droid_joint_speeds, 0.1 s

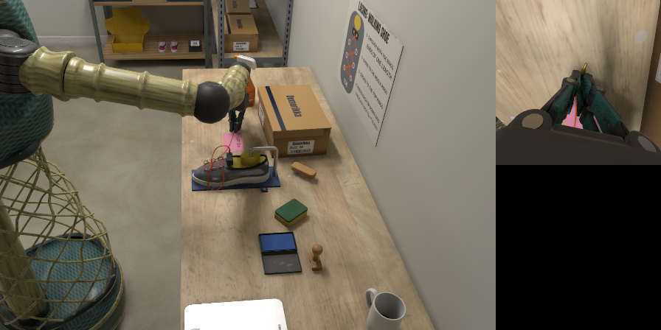R joints 77 45 83 86 -96 -80 -163, 789 -284 20, -10 -5 -99, 44 -90 0, 6. Torso joints 776. Base. Camera -181 -1414 1032, 53 57 -63, 75 -66 4

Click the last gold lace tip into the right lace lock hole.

[0.02, 0.00, 0.00, 0.01, 0.01, -0.01, 0.00, 1.00, 0.001, 0.000, 0.000, 0.00]
